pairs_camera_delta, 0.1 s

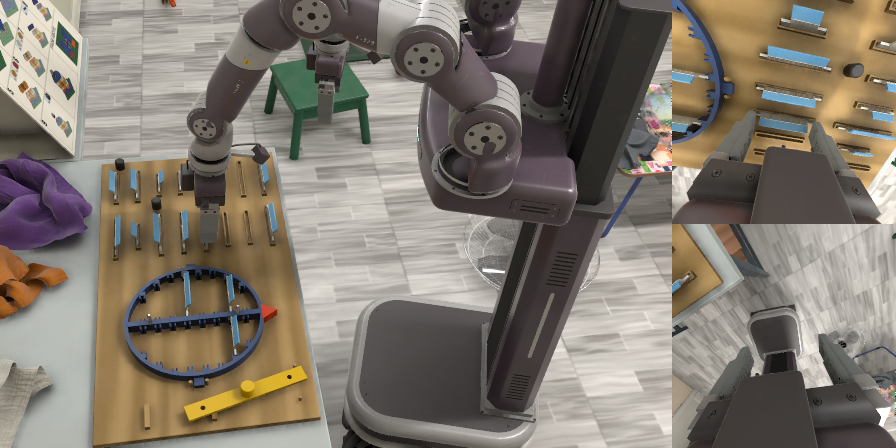R -14 -243 1626, -5 70 71, 14 -70 70, 94. L -227 -10 1441, -14 71 69, -18 -70 69, 77. Base. Camera 1072, 5 -70 -71

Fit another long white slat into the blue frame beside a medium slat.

R: position x=+0 y=+0 z=+0 | L: position x=+1 y=+6 z=+6 rotation rx=-0.1 ry=-0.2 rz=+0.1 | base forward=+0 left=+0 turn_left=+0.0
